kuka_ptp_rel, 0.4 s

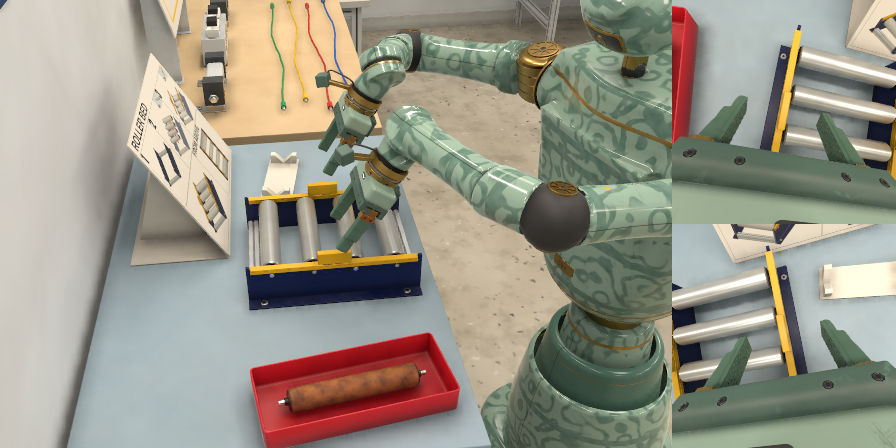R joints 88 62 -65 123 -156 117 30, 525 -303 156, 50 -12 -86, -24 -97 0, 85. L joints 109 4 -92 85 -140 91 43, 584 -73 151, 53 -14 -84, -25 -97 0, 85. Torso joints 264. Camera 936 873 879, -28 -77 -58, -94 35 -2

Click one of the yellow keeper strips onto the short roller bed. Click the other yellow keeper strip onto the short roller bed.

R: PTP_REL {A1 4.26, A2 2.26, A3 1.14, A4 3.98, A5 1.41, A6 4.81, A7 -1.51}
L: PTP_REL {A1 3.58, A2 3.23, A3 1.23, A4 6.33, A5 0.52, A6 2.87, A7 1.23}
